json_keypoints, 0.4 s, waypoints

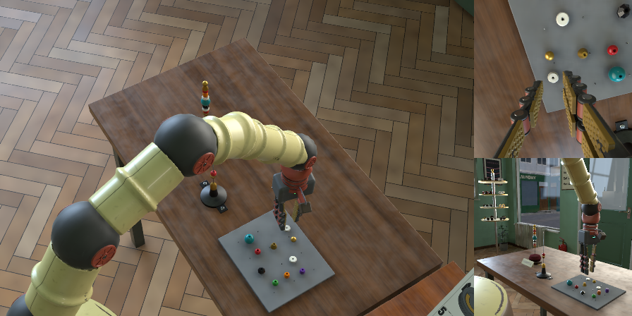R 669 -157 65, 0 1 -100, -81 59 1, 29. Camera -192 -575 1602, 49 33 -81, 58 -82 2
{"arm": {"points": [669.9, -157.8, 184.6, 689.1, -171.4, 64.5, 649.5, -142.7, 64.8]}}

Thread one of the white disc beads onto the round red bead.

{"arm": {"points": [668.5, -159.0, 148.1, 687.5, -172.4, 27.8, 647.9, -143.8, 28.3]}}
